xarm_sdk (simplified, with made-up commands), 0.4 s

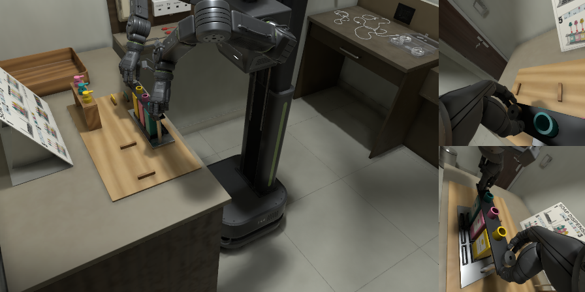R 462 -134 954, 0 -1 -100, 78 63 -1, 33, tips 13 16 104, 20 62 105, 5 62 105, -9 35 55, -18 33 49. L 462 90 951, 0 -1 -100, -64 -76 0, 33, tips 13 -17 104, 20 -62 105, 5 -62 105, -8 -33 54, -18 -34 49. Base. Camera 818 1045 1698, -41 -63 -66, -86 51 4
right.set_servo_cartesian([461.9, -133.9, 953.8, -179.5, 0.3, 128.8])
right.set_gripper_position(350)
right.move_thumb(12.9, 16.3, 104.2)
right.move_index(20.0, 61.9, 105.1)
right.move_middle(5.5, 62.2, 105.3)
right.move_ring(-8.8, 34.5, 55.0)
right.move_little(-18.2, 33.4, 49.3)
left.set_servo_cartesian([462.1, 90.4, 950.6, 179.8, -0.3, -40.2])
left.set_gripper_position(343)
left.move_thumb(12.7, -16.7, 104.4)
left.move_index(20.1, -61.8, 105.2)
left.move_middle(4.8, -61.8, 105.0)
left.move_ring(-8.2, -33.0, 53.7)
left.move_little(-18.5, -33.9, 48.6)
base.move(0.0, 0.0, 0.0)

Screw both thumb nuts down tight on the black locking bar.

right.set_servo_cartesian([462.9, -134.3, 954.2, -179.8, -0.1, 149.1])
right.set_gripper_position(349)
right.move_thumb(12.1, 15.5, 104.2)
right.move_middle(4.9, 62.8, 105.2)
right.move_ring(-8.8, 33.5, 55.7)
right.move_little(-17.6, 33.5, 48.9)
left.set_servo_cartesian([462.0, 89.5, 952.5, 180.0, -0.2, -17.3])
left.set_gripper_position(345)
left.move_thumb(12.5, -16.5, 104.4)
left.move_index(20.1, -61.1, 105.2)
left.move_middle(4.8, -61.6, 104.9)
left.move_ring(-8.2, -33.5, 55.0)
left.move_little(-17.9, -33.3, 49.8)
base.move(0.1, -0.2, 0.0)
